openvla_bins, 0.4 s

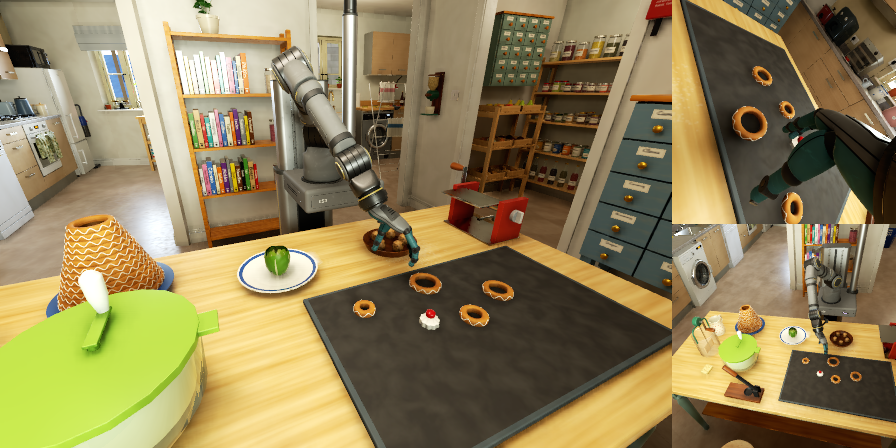R 128 65 666, -1 91 42, 81 26 -53, 81, tips 13 -8 104, 18 86 105, 3 86 105. Base. Camera 433, -1 -91 -41

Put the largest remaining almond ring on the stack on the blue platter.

174 147 137 129 95 112 255 128 128 128 128 128 128 128 128 128 128 128 128
